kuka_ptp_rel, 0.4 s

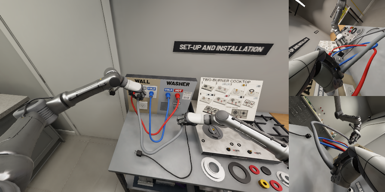R joints 35 57 -46 101 115 -35 -79, 627 -177 992, 35 40 -84, 0 90 43, 23, tips 15 29 134, 27 68 136, 8 69 136, -11 47 60. L joints 53 51 -44 106 83 -56 -39, 685 126 1135, 34 -10 -93, -3 99 -12, 24, tips 15 -29 134, 26 -69 135, 7 -69 135, -11 -47 60. Torso joints 880. Base. Camera 143 10 1590, 77 11 -62, 14 -99 0

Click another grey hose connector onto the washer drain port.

R: PTP_REL {A1 5.64, A2 -10.12, A3 2.80, A4 -18.09, A5 1.49, A6 -8.73, A7 -6.69}
R: GRIP(8.2)
R: SET_thumb({thumb_x 0.1, thumb_y -0.7, thumb_z 0.9})
L: PTP_REL {A1 1.05, A2 -4.44, A3 -1.62, A4 -7.84, A5 -0.03, A6 0.95, A7 -4.69}
L: GRIP(8.9)
L: SET_thumb({thumb_x 0.0, thumb_y 0.1, thumb_z -0.9})
